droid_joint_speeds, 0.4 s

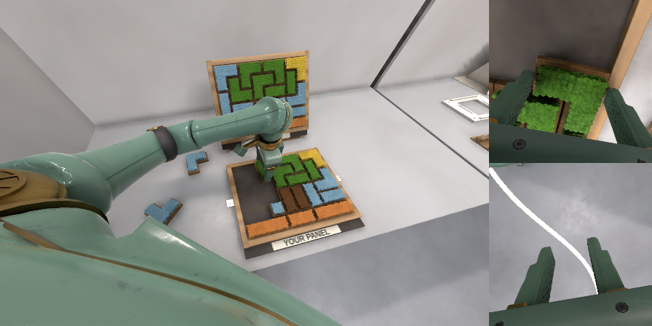R joints 110 117 -94 136 -131 120 -95, 247 -469 143, 1 0 -100, 96 -29 1, 36. L joints 61 25 -60 105 112 -139 -111, 454 107 35, 0 0 -100, 77 63 0, 76. Torso joints 288. Base. Head 26 54. Camera 152 31 485, 52 25 -81, 43 -90 0

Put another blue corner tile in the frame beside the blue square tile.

[0.00, 0.00, 0.00, 0.00, 0.00, 0.00, 0.00, 0.67, 0.20, 0.12, -0.08, 0.10, 0.22, 0.02, 0.26, 0.31, 0.000, 0.000, 0.000, 0.000, 0.00, 0.00]
